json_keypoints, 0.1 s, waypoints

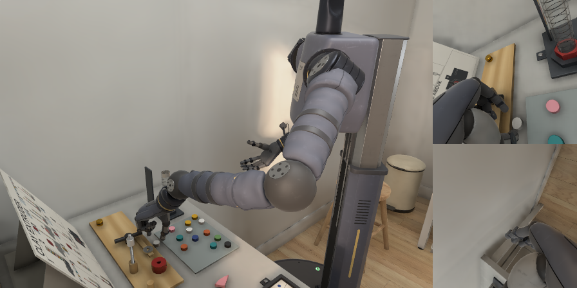R 272 -201 96, 94 32 11, 20 -25 -95, 96, tips 15 -12 123, 21 106 124, 4 106 125, -13 107 122, -28 104 102. L 527 278 41, 0 0 -100, -94 33 0, 18, tips 15 -24 124, 15 -70 126, 6 -43 74, -10 -40 66, -22 -39 60. Base. Camera 279 1027 638, 9 -92 -38, -100 -10 0
{"right": {"points": [159.2, -239.1, 81.8, 260.7, -186.7, 150.5, 283.7, -215.4, 40.5], "thumb": [15.0, -12.0, 123.1], "index": [21.1, 105.7, 124.2], "middle": [4.0, 106.3, 125.3], "ring": [-12.5, 106.7, 121.6], "little": [-28.1, 104.4, 102.2]}, "left": {"points": [527.3, 277.5, 160.8, 509.4, 284.0, 40.8, 545.4, 271.4, 40.8], "thumb": [14.9, -23.6, 124.3], "index": [15.3, -70.2, 125.7], "middle": [6.4, -43.3, 74.3], "ring": [-10.2, -40.2, 66.0], "little": [-21.7, -38.9, 59.9]}, "base": [0.0, 0.0, 0.000]}

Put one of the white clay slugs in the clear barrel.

{"right": {"points": [159.2, -239.3, 81.3, 260.4, -187.0, 150.5, 283.9, -215.7, 40.6], "thumb": [14.9, -12.0, 123.1]}, "left": {"points": [526.7, 277.0, 156.2, 508.9, 283.5, 36.2, 544.7, 270.8, 36.2], "index": [15.2, -70.3, 125.7], "middle": [6.3, -43.8, 73.9], "ring": [-10.3, -40.3, 66.5], "little": [-21.5, -38.9, 60.0]}, "base": [0.3, 0.0, 0.000]}
